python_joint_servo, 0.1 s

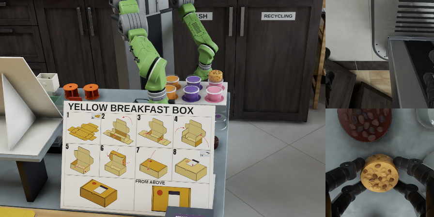R joints 20 14 44 32 151 107 -11, 571 -355 806, 6 7 -100, -73 69 0, 35, tips 18 -26 146, 18 25 146, -18 25 146, -18 -26 146. L joints -8 -38 -1 98 157 87 -108, 77 189 598, -25 0 -97, 0 -100 0, 126, tips 18 74 147, 18 -74 147, -18 -74 147, -18 74 147. Torso joints 729. Base. Camera 1596 -1004 1604, -73 47 -50, 56 83 -5
right.servo_j([0.350, 0.236, 0.770, 0.567, 2.631, 1.865, -0.187])
right.gripper.move(0.035)
right.move_thumb(0.018, -0.026, 0.146)
right.move_index(0.018, 0.025, 0.146)
right.move_middle(-0.018, 0.025, 0.146)
right.move_ring(-0.018, -0.026, 0.146)
left.servo_j([-0.140, -0.666, -0.022, 1.716, 2.734, 1.521, -1.887])
left.gripper.move(0.126)
left.move_thumb(0.018, 0.074, 0.147)
left.move_index(0.018, -0.074, 0.147)
left.move_middle(-0.018, -0.074, 0.147)
left.move_ring(-0.018, 0.074, 0.147)
torso.move(0.729)
base.move(0.000, 0.000, 0.000)

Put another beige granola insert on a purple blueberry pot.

right.servo_j([0.346, 0.218, 0.797, 0.578, 2.618, 1.891, -0.181])
right.gripper.move(0.020)
right.move_thumb(0.018, -0.017, 0.144)
right.move_index(0.018, 0.012, 0.142)
right.move_middle(-0.018, 0.012, 0.142)
right.move_ring(-0.018, -0.012, 0.142)
base.move(0.000, 0.000, -0.001)
